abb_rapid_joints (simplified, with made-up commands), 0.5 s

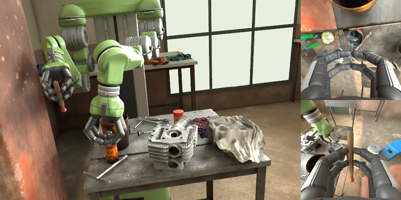R joints 0 -27 78 87 46 -102 110, 586 -135 223, 78 25 -58, 31 -95 0, 7, tips 18 -11 146, 18 12 146, -18 12 145, -18 -12 145. L joints -12 63 19 16 50 -115 -42, 705 16 89, 3 -21 -98, 5 98 -21, 0, tips 19 8 130, 18 -7 130, -18 -8 130, -18 8 131. Torso joints 509. Base. Camera 1317 167 398, -96 -1 -29, 2 100 -9
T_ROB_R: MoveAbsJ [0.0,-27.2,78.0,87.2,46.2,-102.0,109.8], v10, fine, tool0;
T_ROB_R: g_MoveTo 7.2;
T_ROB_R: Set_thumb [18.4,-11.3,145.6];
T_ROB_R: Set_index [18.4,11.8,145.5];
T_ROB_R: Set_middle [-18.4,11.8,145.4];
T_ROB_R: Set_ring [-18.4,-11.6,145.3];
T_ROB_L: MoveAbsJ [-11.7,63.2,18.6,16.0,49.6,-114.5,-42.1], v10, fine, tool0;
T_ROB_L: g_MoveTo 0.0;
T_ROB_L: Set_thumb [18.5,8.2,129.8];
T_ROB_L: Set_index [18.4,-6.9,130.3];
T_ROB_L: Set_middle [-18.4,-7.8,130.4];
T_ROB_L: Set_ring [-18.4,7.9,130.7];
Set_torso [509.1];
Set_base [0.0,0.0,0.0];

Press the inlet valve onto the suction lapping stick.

T_ROB_R: MoveAbsJ [0.0,-27.4,77.6,87.4,46.0,-101.6,109.5], v10, fine, tool0;
T_ROB_R: g_MoveTo 0.0;
T_ROB_R: Set_thumb [18.4,13.8,131.9];
T_ROB_R: Set_index [18.4,-26.1,119.6];
T_ROB_R: Set_middle [-18.4,-23.4,122.8];
T_ROB_R: Set_ring [-18.4,21.5,126.2];
T_ROB_L: MoveAbsJ [-11.7,63.4,19.8,16.2,50.9,-116.8,-40.5], v40, fine, tool0;
T_ROB_L: Set_thumb [18.5,3.2,127.8];
T_ROB_L: Set_index [18.4,2.2,125.3];
T_ROB_L: Set_middle [-18.4,2.2,124.4];
T_ROB_L: Set_ring [-18.4,-4.1,122.7];
Set_torso [511.7];
Set_base [0.0,-0.2,0.0];
